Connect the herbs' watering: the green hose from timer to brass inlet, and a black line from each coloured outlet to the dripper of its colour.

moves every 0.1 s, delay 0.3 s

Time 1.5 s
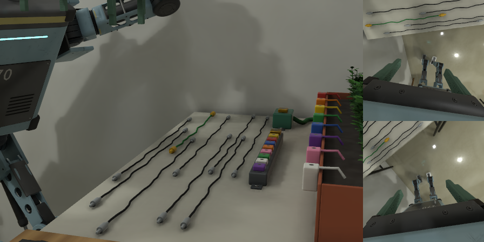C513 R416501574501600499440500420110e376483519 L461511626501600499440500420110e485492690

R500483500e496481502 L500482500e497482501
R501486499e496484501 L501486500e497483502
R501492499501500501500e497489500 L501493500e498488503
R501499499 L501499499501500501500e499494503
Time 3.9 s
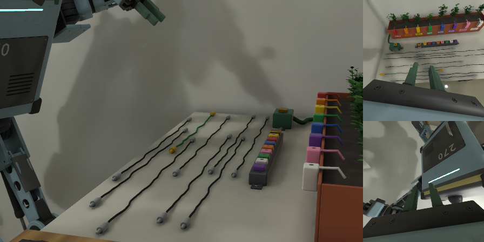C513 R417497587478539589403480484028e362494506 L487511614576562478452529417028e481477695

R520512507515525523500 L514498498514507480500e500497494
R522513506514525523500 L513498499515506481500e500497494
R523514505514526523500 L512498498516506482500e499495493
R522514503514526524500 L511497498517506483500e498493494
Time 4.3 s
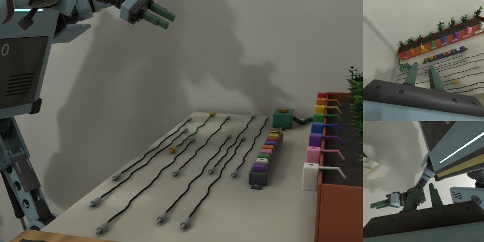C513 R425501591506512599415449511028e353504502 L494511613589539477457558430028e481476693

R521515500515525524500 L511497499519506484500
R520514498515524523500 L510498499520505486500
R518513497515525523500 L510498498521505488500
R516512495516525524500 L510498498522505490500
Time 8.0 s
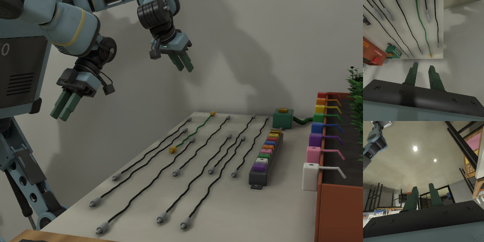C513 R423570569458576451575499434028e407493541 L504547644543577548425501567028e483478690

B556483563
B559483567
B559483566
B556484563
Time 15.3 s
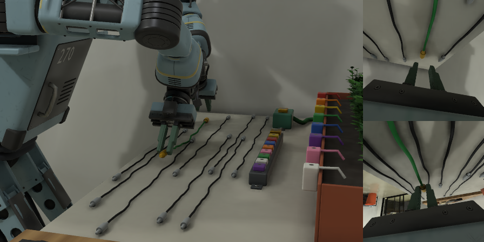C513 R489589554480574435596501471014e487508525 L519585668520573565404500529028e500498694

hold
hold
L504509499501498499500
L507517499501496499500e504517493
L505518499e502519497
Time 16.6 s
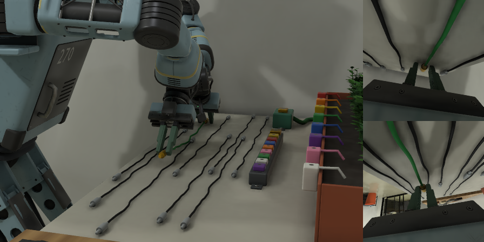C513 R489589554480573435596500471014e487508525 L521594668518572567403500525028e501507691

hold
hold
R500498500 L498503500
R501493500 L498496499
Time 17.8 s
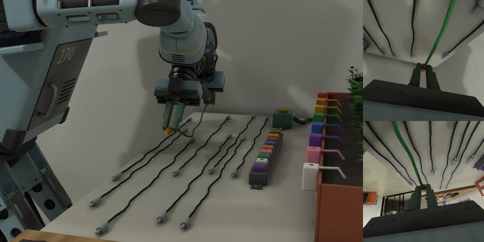C513 R495568554480575437595500470014e487491524 L525571661515574565402501522014e500494692

R547470500514511493500e495489487 L543467486484477500500
R550476501515512493500e497494493 L547474487483477498500
R552479501515512492500 L549478489484476496500
R551483501514511490500 L549482490484476495500
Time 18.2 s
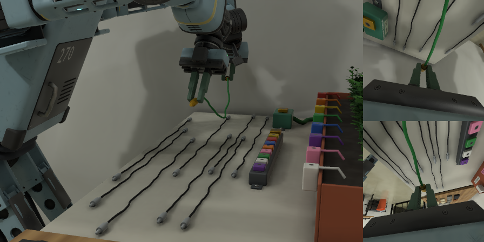C513 R513553554478586455590500456014e484484518 L541554655496586551400500493014e500488689

R549488502513511490500 L547487491485477494500
R547490503513511490500 L546489492486476492500e508505471
R544492505513512489500 L544491493486476490500e507502471
R541493506512512488500 L540493494487476488500
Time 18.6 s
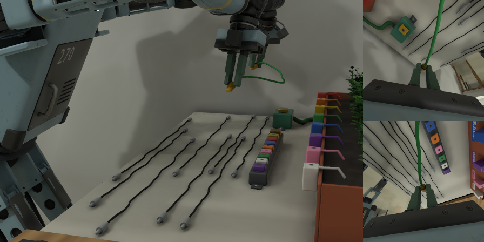C513 R536545555484596478581501441014e485485518 L562545650488596525409499458014e504490679

R538495508512512487500 L537495495488475487500
R535498510511512487500 L534497496490475487500
R532499511511512487500 L531499497491475486500
R528501514511512486500 L527500498492476485500
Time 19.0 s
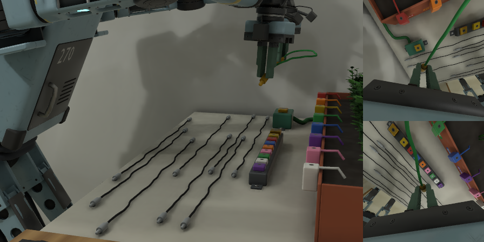C513 R554541557498600499569500428014e486488522 L580541647499600501431500428014e506491668

R526502516510512486500 L523500500492476484500
R522503520509512486500 L518501501493475484500
R519505522508512485500 L515502502495475483500
R517506524508512484500 L511503502497476483500e491493526
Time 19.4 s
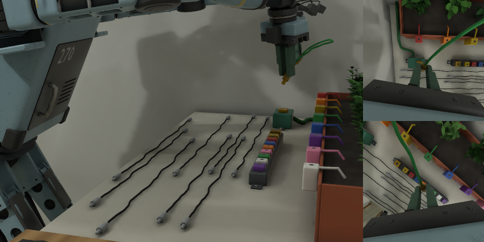C513 R567541562520597513554500416014e486491522 L592541646522597491462500407014e506492673

R515508526507512484500e500499499 L506505503499476483500
R511509528506512484500 L502506504500475483500
R508511531506512484500 L499508505501475483500
R504516534505512484500 L495511506503476484500
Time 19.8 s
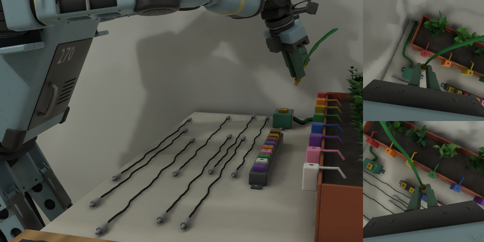C513 R575544572545588518538499407014e486492520 L597542647548588500499501400014e503490685

R500522535504511485500 L490516507504476485500
R492530537503508489500 L483525507504482488500
R485537536502505494500 L477534507503490493500
R482539528501503497500e502519520 L477537507e498511508
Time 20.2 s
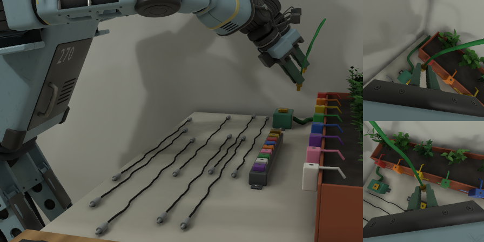C513 R577551587567573514521499402014e487493526 L595547650564573524535500406014e502490686

R482537519e501516513 L479535506500498500500e497510507
R485528510 L484527504e499509505
R489519504 L490518502
R494510502 L495510501
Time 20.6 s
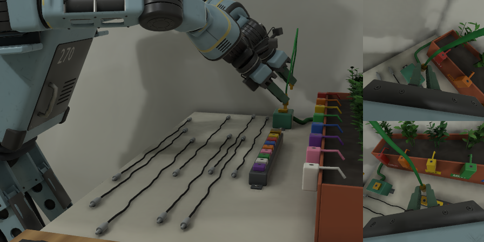C513 R570567600572568512517500401014e488501535 L585562652566568532543500410014e502495689

R498504500 L497505501
hold
hold
R500500500
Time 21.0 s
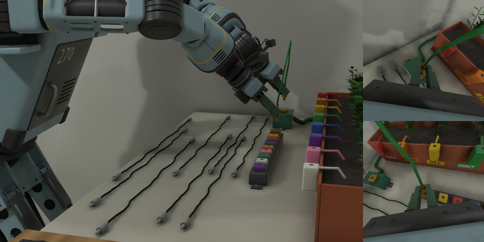C513 R567573601572568512517500401014e488504536 L582568653566568532544500410014e502497690

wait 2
R500509500 L500508499498500499500
R500517499 L499516498497500499500
R500517499 L499517498
R501512500 L500512499
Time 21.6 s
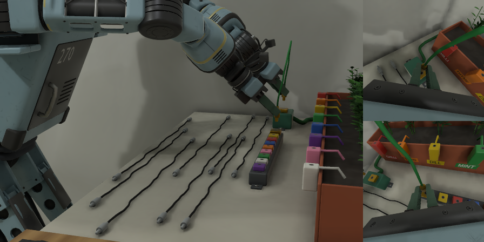C513 R567574601572568512516500401014e488505536 L582569653566568531544499410014e502498690

R501510500 L500511500
R500510500 L500510500
R500511500 L501509501500500500500
hold
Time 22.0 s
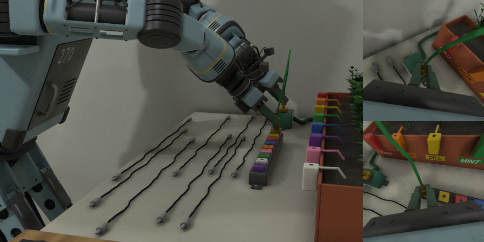C513 R567579601572568512516500401014e488509537 L582575652566568530544497410014e502501689

hold
hold
R501512500500507502500e499506512 L501511501500508501500e497500507
R501517500500515502500e497512523 L501516501500516501500
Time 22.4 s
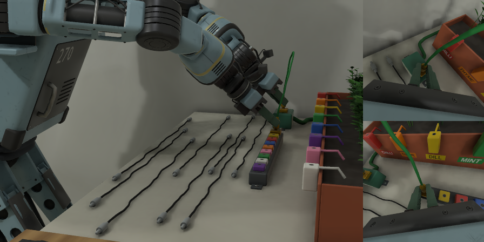C513 R567580601573567512516500401014e488510537 L582575652567568531544497410014e502502689

R501521500500518502500 L501519501499519502500e491508520
R502523500500516503500e495522523 L501521501499516503500e491514519
R502523500500503504500e497520503 L501521501500503504500e498513504
R502520500501489504500 L501518501500490504500
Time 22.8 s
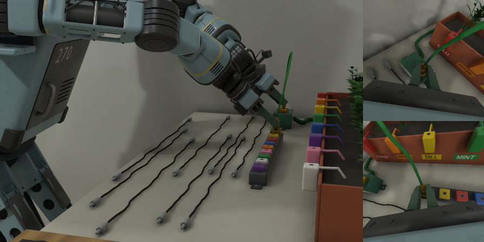C513 R567581601576566499499500400014e487512545 L581576652573566518526497404014e499502695

R502520500501482505500 L502513500500483504500
R502519500500482505500 L501509500499483504500
R502514500499489505500 L501508500498489503500
R502508500 L501507500
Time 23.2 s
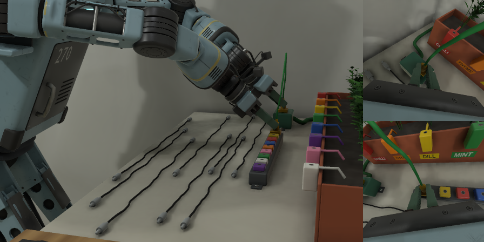C513 R566582601576565506507500400014e487515540 L581577652571566524534498406014e500505693

R502503500499498504500 L501503500
R502498500 L500499500
L500498500
R501498500
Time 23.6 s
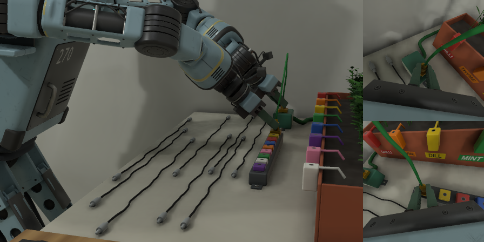C513 R566582601573567512516500401014e487514536 L582577652567567530543497410014e502506690

hold
hold
hold
R501498500500500500512 L500498500501500500512
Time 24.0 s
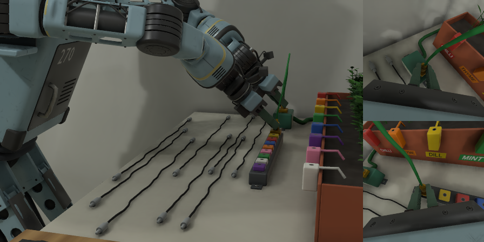C513 R566582601572568513517500401014e488513536 L582577652566569530543497410014e501505691

hold
hold
L498503500500500500500
R497497499 L497502499
R493489497 L494500497
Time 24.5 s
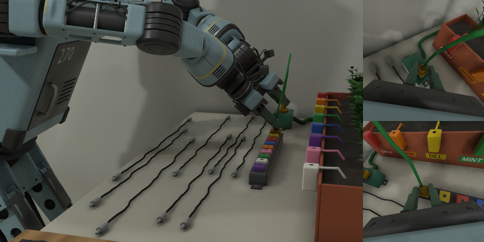C513 R567581601572568513517500401026e487513536 L582576652567568530543498410026e501505690

R486480493500499501500e501479485 L488498493e501495501
R479474488499497505500 L483497490e500494500
R477474483497493511500 L479496487e500495500
R477479480495488518500 L476496485
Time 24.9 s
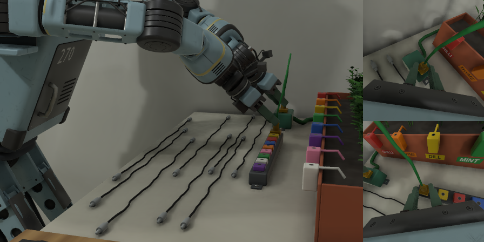C513 R564577600571569513518500402026e488508532 L579575651567568530543497410026e501504691

R477483478493484523500 L475496483
R478485476491483524500 L476496481
R478488473490483524500 L476496480
R479490470489482523500 L475496479500501501500e503496492
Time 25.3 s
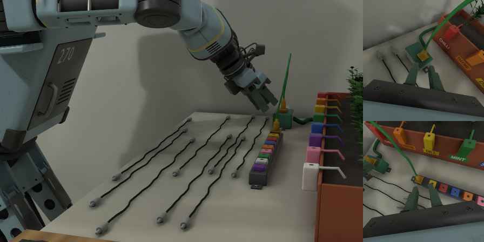C513 R554567591551584517533499406026e486494520 L569573644567568530543497410026e501502691

R480493467487482523500 L478496481499504503500e501494497
R481495465485482522500 L483497484498509506500e498493505
R482499464484483521500 L487500487497512508500e496494510
R484501463483483520500 L491500490497513509500e495494512
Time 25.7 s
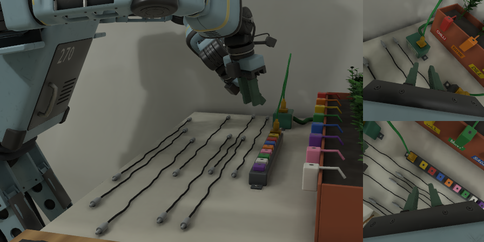C513 R544562578515598509557499418026e485492517 L558571635567569528541497409026e502501688

R485504462481483518500 L493500491497514509500e494494513
R487507462480483517500 L493499492498514509500
R489510463479482516500 L493499493498513509500
R490514465478482514500 L494500494499513509500
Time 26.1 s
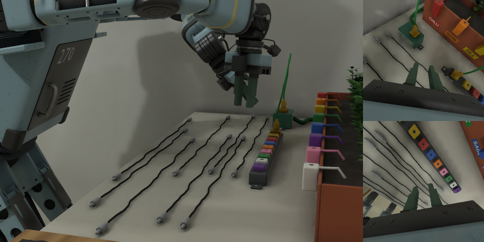C513 R537562562487598484576500435026e486493522 L553571631561578512522498403026e500498693

R492516467477483512500 L495500494499513509500
R494521468476483511500 L495499494500513509500
R495527472479486508500e501520517 L495499495500513509500
R496534477487491505500e500522509 L496499496500512508500
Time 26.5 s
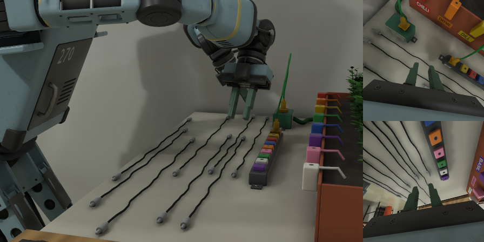C513 R533567546476583449590500457026e488498529 L551570628551586499502498400026e498496697

R497534483494495502500e499521502 L497500498501509507500
R498527490 L498500498501506505500
R499518496 L498500498500504502500
R500509499 L499500500500502501500
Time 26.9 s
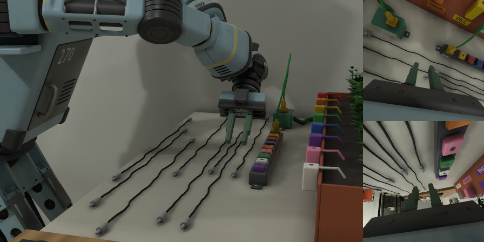C513 R531581536479567429596500471026e488507534 L549570626539592492485498401026e498495698

L500500501
hold
hold
hold
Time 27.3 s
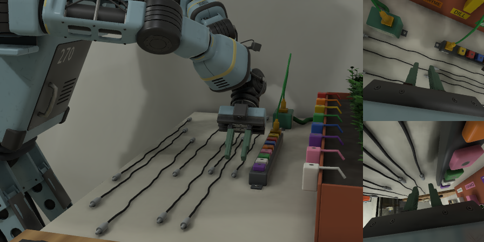C513 R531585535479567429596500472026e488511534 L548570626537593491481498402026e497495698

R499508496499500500497
R499516493
R500517494
R500513498
R500511501
R500509501e498511500
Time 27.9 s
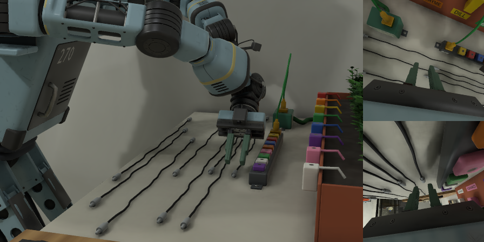C513 R530590533479566428596500472023e487515534 L548570626537593491482498402026e498495698

R500505500
hold
hold
hold
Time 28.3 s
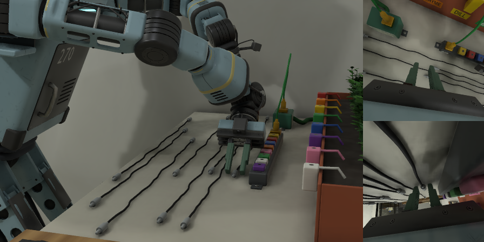C513 R530594533479566428596500472023e487518535 L548570626537593491482498402026e498495698

R500503499501500500477
hold
hold
hold
hold
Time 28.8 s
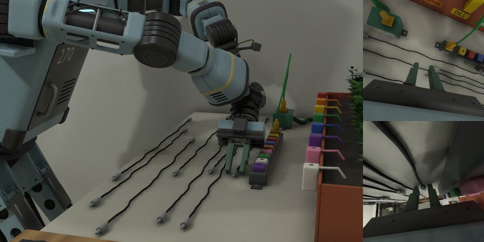C513 R531594533479567428596500472011e487518535 L548570626537593491482498402026e498495698

hold
R499500499 L500500499501504502500e501496497
R499498498 L499499498501508505500
R499494494 L497498498502512508500
R498492492 L496499499504516511500
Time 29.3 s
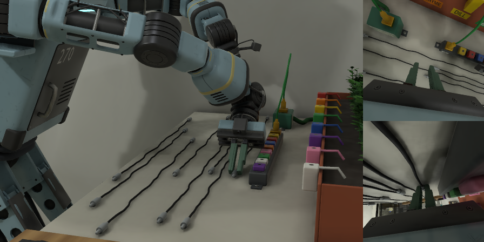C513 R531594533479567428596500472008e487518534 L548570626536593491481498402026e498494697

R497492489 L498498500505520512500
R496494486 L499498501507522513500
R495495484 L500498503509523514500
R495496484 L502497504509524513500
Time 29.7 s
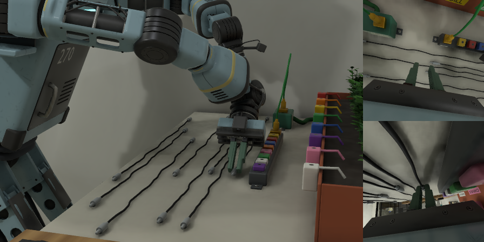C513 R530591530479567429596500472009e487515530 L547569625522597489461499408026e499494695

R496497485 L504498507510524512500e510499474
R496498485 L505500509512524511500
R495498484 L506500509513524509500
R495499484 L507501510513524508500
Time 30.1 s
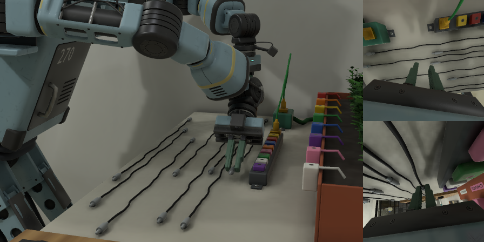C513 R528589523479567429596500472010e487511522 L548568627499600499432499427026e503494686

R495499484 L509501511514523507500
R495499484 L510503512515523506500
R496499484e498494490 L511505512516523505500e504501473
R496499484 L511506513516524503500
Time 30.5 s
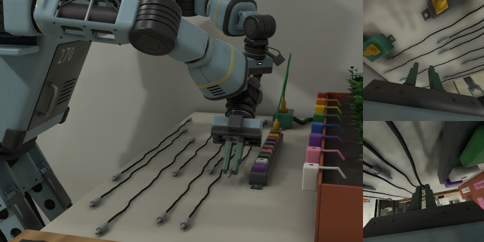C513 R526588516479567429596500472010e486509515 L551569631489597521410499456026e506496673

R495499485 L512507513516524501500
R495500484 L512509513516523500500
R496500484 L512513512516523499500
R496500485 L513517512515523498500
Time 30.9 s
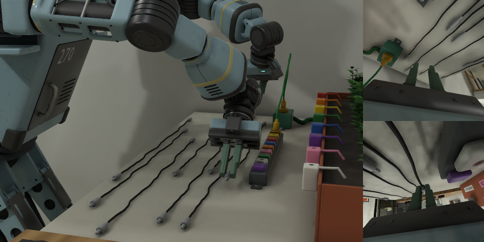C513 R524588509479567429596500472010e484507510 L556571637495588546400500490026e508497663

R496500487 L511522511510516498500e501516497
R496500488 L507525509506508498500e500520500
R497500491e496504490 L504521507502504499500e500518501
R498500495e496506492 L502514504e500513503
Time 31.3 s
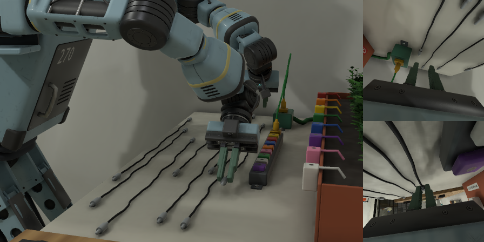C513 R522588502479567429596500472010e483506504 L561577642516575564403500524026e508501659

R499500497 L501507502e500509502
Le500506502
hold
hold
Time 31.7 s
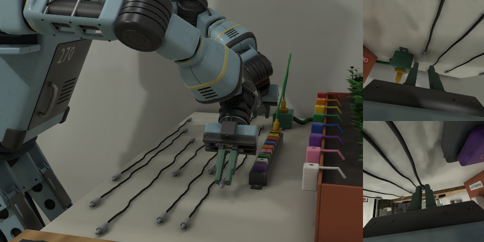C513 R521588499479567429596500472010e481507501 L563585644520573565404500529026e508508660

hold
L502506501501500500497
L504512503501499499500
L503515502
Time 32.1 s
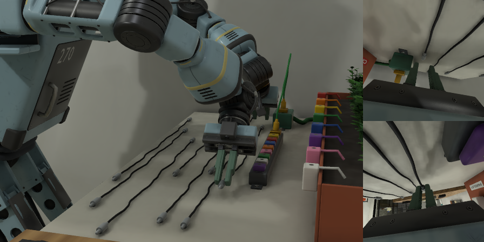C513 R521588499479567429596500472010e481507501 L563586644520573565404500529026e508508661

L501513501500500500500
L500511500
L500509500
hold
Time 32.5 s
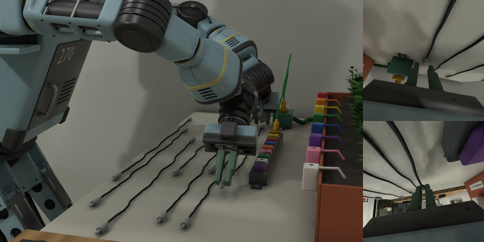C513 R521588499479567429596500472010e481507501 L564591645519573566404500528023e507513658

hold
L500500500
hold
hold
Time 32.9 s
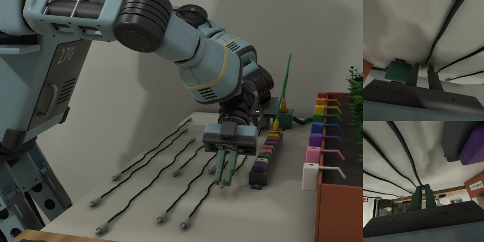C513 R521588499479567429596500472010e481507501 L564594645520573566404500528023e507514658

L500501501
L500502501
hold
hold
L500502501
L500503501
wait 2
R501500500 L500504501500500500477
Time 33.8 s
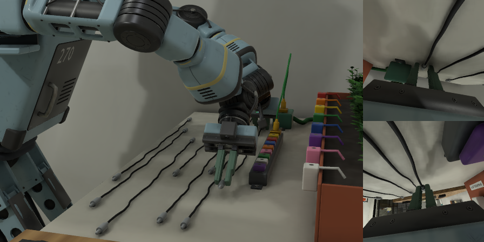C513 R520588499479567429596500472010e481507501 L564594645520573566404500528023e507515658

hold
hold
hold
R501496501 L501499500
R502489503 L501490498
